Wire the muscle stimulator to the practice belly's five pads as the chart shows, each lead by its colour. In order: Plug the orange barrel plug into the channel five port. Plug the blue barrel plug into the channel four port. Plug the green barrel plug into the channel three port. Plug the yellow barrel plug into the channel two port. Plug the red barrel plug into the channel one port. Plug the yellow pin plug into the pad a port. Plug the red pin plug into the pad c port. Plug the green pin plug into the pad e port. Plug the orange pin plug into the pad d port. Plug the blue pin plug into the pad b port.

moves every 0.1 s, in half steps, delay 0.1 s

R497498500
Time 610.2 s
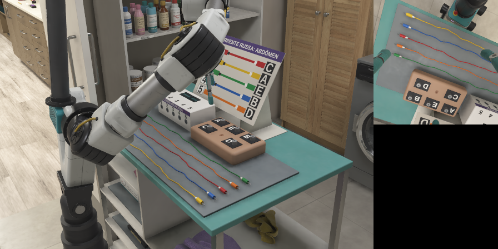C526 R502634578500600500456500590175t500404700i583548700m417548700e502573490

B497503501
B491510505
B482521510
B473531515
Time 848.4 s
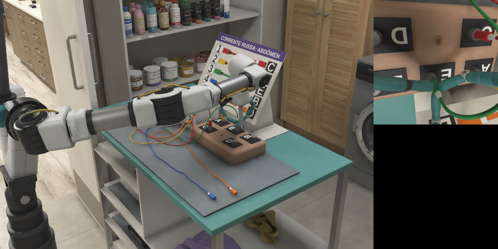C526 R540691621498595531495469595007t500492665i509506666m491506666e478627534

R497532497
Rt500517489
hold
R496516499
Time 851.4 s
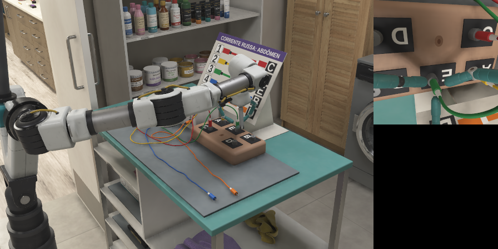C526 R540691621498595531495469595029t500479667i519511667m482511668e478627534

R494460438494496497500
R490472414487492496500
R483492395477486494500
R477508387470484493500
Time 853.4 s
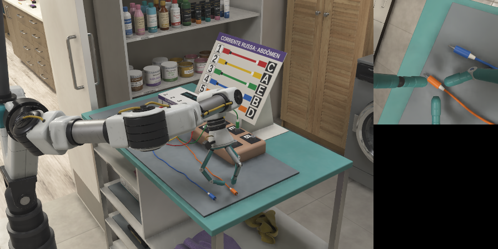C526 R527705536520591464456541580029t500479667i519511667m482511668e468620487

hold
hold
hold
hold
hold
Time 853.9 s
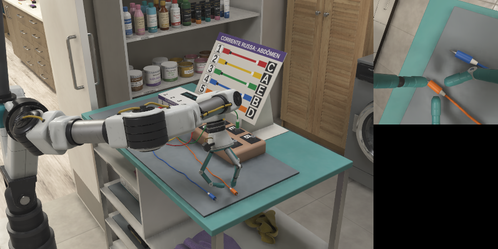C526 R527705535520591463456542579029t500479667i519511667m482511668e468620486

R499498501
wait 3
R503502503
R508508503
R513518504
R514524506501502499500
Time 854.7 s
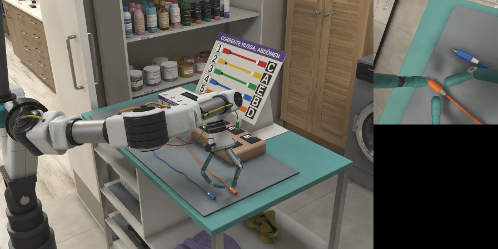C526 R528707535520591463456542579029t500479667i519511667m482511668e469620488

R510526504
R504524501
R500518500
R497512500
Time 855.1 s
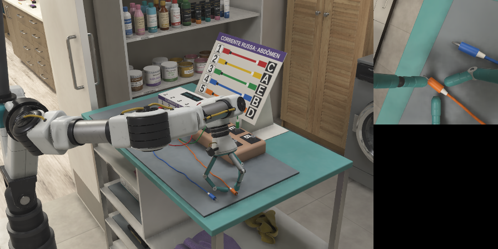C526 R530711536520591463457542580029t500479667i519511667m482511668e470622489

Re504524499
Re503524497
Ri499501501
hold
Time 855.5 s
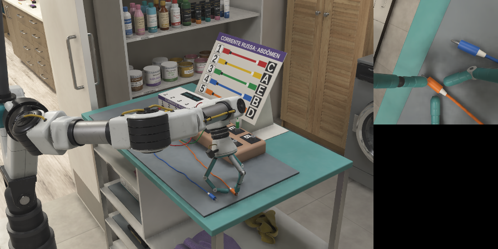C526 R530712536520591464457542580028t500479667i519509666m482509667e470624489

Ri499502502
hold
Rt500505500i496500501m504499501
Ri496499501
Rt500505500i495499501
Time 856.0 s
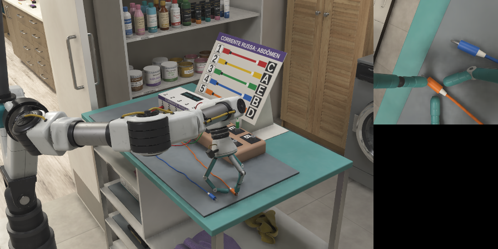C526 R530712536520591464457541580027t500480668i518509667m482509667e470625488

Rt500499500i496499501m504498501
Rt500499500i496498501m504498501
Ri496498500m504498500
Ri495498500m505498500
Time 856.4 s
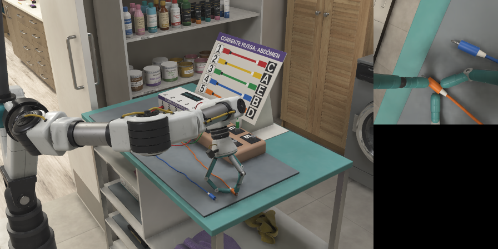C526 R530712536520591464457542580019t500481667i513507667m487506668e470625488

Ri499501500m505498500
Rt500502499i498500499m502500499
Rt500505498i495498497m504499497
Rt500507497i492497496m507497496
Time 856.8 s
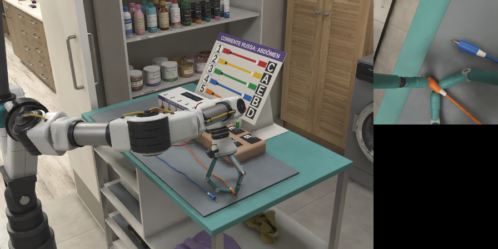C526 R530712536520591463457542580016t500481667i512506667m490505667e470625488

hold
R497498500
R497492500
R497484500
R496472501
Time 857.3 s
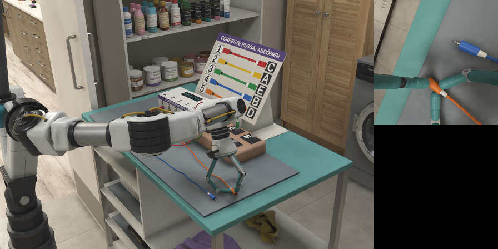C526 R530712536520591463457542580015t500483667i511506667m490505667e470625488

R496466501
R496470501
R497478500
hold
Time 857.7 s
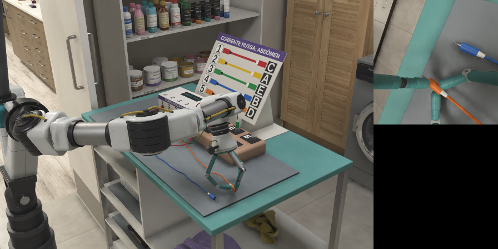C526 R530708536520591463457542580014t500483667i511506667m490505667e470623488

hold
hold
hold
R497490503501500501500t500506496i491495495m509496495
R499482507506502503500t500508495i488493493m511494493
